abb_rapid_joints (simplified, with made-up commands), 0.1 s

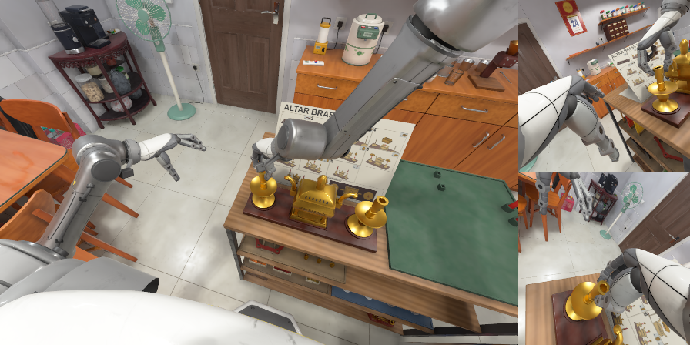R joints 127 16 -139 113 1 -22 154, 502 131 177, -1 0 -100, 70 71 -1, 21, tips 15 31 134, 25 69 135, 6 67 135, -11 47 60. L joints -13 40 19 137 68 -64 3, 468 364 177, 25 -38 -89, -88 30 -38, 104, tips 9 10 133, 25 -112 135, 6 -113 135, -11 -113 131. Torso joints 799. Base. Camera 125 28 652, 60 19 -77, 30 -95 0
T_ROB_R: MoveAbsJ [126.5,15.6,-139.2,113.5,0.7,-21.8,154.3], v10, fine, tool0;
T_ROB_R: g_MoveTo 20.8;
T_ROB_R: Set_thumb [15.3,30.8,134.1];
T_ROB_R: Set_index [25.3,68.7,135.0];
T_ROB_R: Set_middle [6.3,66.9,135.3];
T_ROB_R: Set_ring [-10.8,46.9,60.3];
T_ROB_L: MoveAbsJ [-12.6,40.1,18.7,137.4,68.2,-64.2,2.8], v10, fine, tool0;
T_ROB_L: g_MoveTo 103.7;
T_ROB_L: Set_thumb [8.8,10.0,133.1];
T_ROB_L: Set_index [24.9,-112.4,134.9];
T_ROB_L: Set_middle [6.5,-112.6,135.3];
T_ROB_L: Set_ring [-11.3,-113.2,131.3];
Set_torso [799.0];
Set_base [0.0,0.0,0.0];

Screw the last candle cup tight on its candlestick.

T_ROB_R: MoveAbsJ [127.6,14.3,-139.6,115.0,4.2,-24.9,155.0], v60, fine, tool0;
T_ROB_R: g_MoveTo 5.6;
T_ROB_R: Set_thumb [14.3,45.7,130.2];
T_ROB_R: Set_index [25.1,62.5,132.9];
T_ROB_R: Set_middle [6.3,61.9,133.6];
T_ROB_R: Set_ring [-10.8,47.0,60.3];
T_ROB_L: MoveAbsJ [-12.5,40.1,18.7,137.4,68.1,-64.2,2.9], v20, fine, tool0;
Set_base [0.1,-0.2,0.0];
